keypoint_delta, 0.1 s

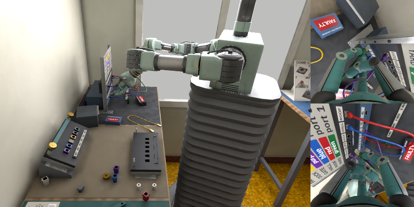R -154 498 1291, -62 74 -28, 78 52 -36, 15, tips 0 28 100, 8 4 147, -9 5 147. L -200 560 1134, -64 76 -4, -76 -65 -2, 15, tips 0 -28 100, 10 -3 147, -8 -2 146. Base. Camera 697, 2 48 88, 100 -5 0

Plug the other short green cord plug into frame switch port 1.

R498497503485481496489496507t500500499i480499490m520498490 L488537502511509500488489499t500500500i491501496m509501496 B500500500
